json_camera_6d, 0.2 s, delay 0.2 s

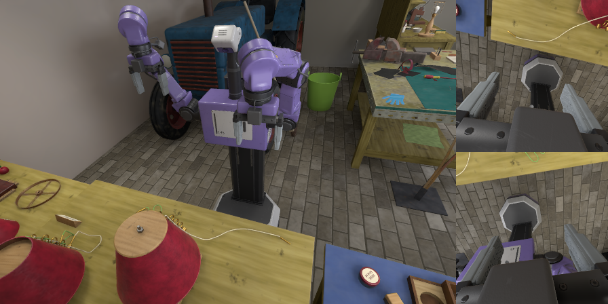R -268 -220 803, 8 79 61, -95 -13 29, 94. L 81 -29 615, 8 79 61, -95 -13 30, 94. Base. Camera 787, -8 -79 -61
{"right": {"position": [-0.268, -0.220, 0.803], "rotation": [-0.312, 0.596, -0.740, -0.947, -0.130, 0.295], "gripper": 0.094}, "left": {"position": [0.081, -0.029, 0.615], "rotation": [-0.314, 0.599, -0.737, -0.946, -0.132, 0.296], "gripper": 0.094}, "base": [0.000, 0.000, 0.000]}

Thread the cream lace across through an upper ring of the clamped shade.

{"right": {"position": [-0.267, -0.219, 0.802], "rotation": [-0.312, 0.596, -0.740, -0.947, -0.131, 0.294], "gripper": 0.094}, "left": {"position": [0.083, -0.029, 0.615], "rotation": [-0.314, 0.598, -0.737, -0.946, -0.133, 0.295], "gripper": 0.094}, "base": [0.000, 0.000, -0.064]}
